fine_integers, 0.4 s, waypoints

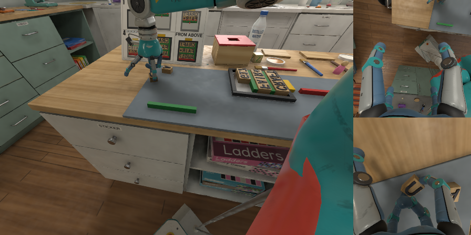R 557 -308 32, 0 1 -100, -42 -91 -1, 68, tips 0 -98 105, 28 0 124, 0 -17 79, -22 0 124. L 488 63 540, -1 0 -100, 0 -100 0, 126, tips 0 73 123, 73 0 123, 0 -73 123, -73 0 123. Base. Head -42 45. Camera 137 -54 274, 53 -47 -71, -67 -74 0
55741,-30809,3195,-30597,6798,66,6762,0,-9826,10523,2814,0,12448,0,-1725,7910,-2214,0,12445,48786,6347,54019,-31411,-27,98,12610,0,7272,12312,7280,0,12308,0,-7279,12309,-7280,0,12308,0,0,0,-7318,7843

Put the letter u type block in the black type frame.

55711,-30825,3418,-30599,6796,78,6784,0,-9765,10522,1489,0,12165,0,-1731,7887,-239,0,11707,48790,6340,54015,-31410,-27,89,12610,0,7273,12311,7280,0,12308,0,-7279,12309,-7280,0,12308,-4,-8,-1,-7310,7843
